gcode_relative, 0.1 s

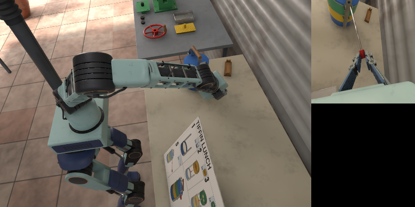R 607 31 188, 41 40 -82, 84 18 51, 16. Base. Camera 354 -597 945, -3 64 -77, 99 -10 -12

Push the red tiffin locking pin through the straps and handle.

G91 G1 X-2.2 Y4.3 Z0.0 A-0.1 B0.2 C-0.2 S0.5
